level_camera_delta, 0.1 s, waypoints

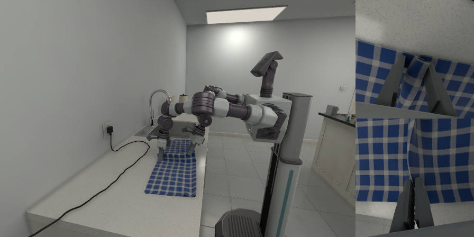R 66 438 828, -37 92 -7, -12 3 99, 5. L -97 473 847, -13 99 1, 7 0 100, 32. Camera 1387, 0 26 97, 100 -1 0

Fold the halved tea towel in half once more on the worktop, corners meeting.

R500500500500500500502 L500502500501500501485
